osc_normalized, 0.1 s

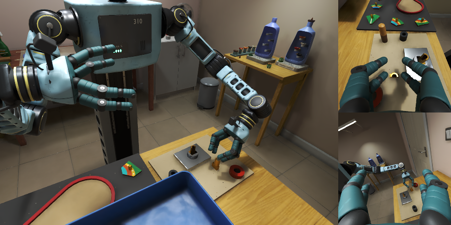R 431 -172 1221, 12 99 -7, 92 -13 -37, 112, tips 19 -66 131, 19 66 131, -19 66 131, -19 -66 131. L 501 142 888, -4 -73 -68, -100 6 0, 29, tips 19 23 131, 19 -22 131, -19 -23 131, -19 23 131. Base. Camera 786 -304 1381, -66 50 -55, 58 81 5

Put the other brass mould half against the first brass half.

[0.000, 0.000, 0.000, 0.000, 0.000, 0.000, -1.00, 0.000, 0.000, 0.000, 0.000, 0.000, 0.000, 0.000, 0.000, 0.000, 0.000, 0.000, 0.000, -0.001, 0.004, -0.035, 0.000, 0.000, 0.000, 0.48, 0.000, 0.000, 0.000, 0.000, 0.000, 0.000, 0.000, 0.000, 0.000, 0.000, 0.000, 0.000, 0.000, 0.000, 0.000]
